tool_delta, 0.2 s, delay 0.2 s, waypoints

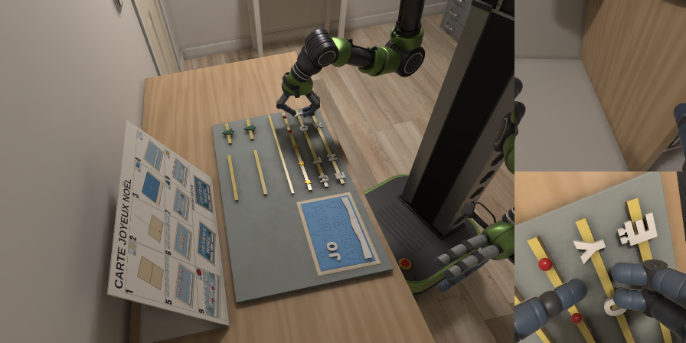R 67 735 857, 6 100 -1, 99 -6 -8, 19, tips 0 -19 130, 12 17 131, -12 17 131. L 285 632 266, -85 34 -40, 31 94 15, 126, tips 0 75 145, 12 -74 147, -12 -74 147. Base. Camera 776, -7 76 65, 100 9 0

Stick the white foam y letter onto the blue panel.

R519496504501501500500t500500500i500500500m500500500 L499500500t500500500 B500500500
